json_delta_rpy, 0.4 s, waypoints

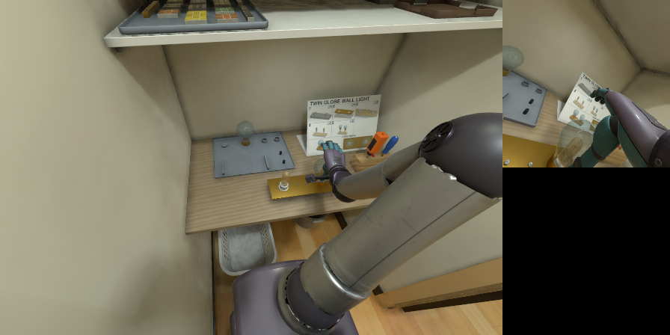R 499 -233 1041, 54 -16 -82, 80 -21 57, 96, tips 15 -27 114, 21 121 114, 4 121 116, -12 122 112, -28 117 92. Base. Camera 18 140 1613, 65 -10 -75, -15 -99 0

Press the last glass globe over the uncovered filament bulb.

{"arm": {"position": {"x": 124.0, "y": 95.0, "z": 8.5}, "rotation": {"roll": 0.8, "pitch": 1.7, "yaw": 7.1}, "thumb": {"thumb_x": -0.8, "thumb_y": -0.6, "thumb_z": -0.1}, "index": {"index_x": -0.1, "index_y": 0.2, "index_z": 0.6}, "middle": {"middle_x": 0.1, "middle_y": -0.4, "middle_z": 0.2}, "ring": {"ring_x": 0.1, "ring_y": 0.2, "ring_z": -0.1}, "little": {"little_x": -0.1, "little_y": 0.6, "little_z": -0.2}}, "base": {"forward": 0.0, "left": -0.1, "turn_left": 0.0}}
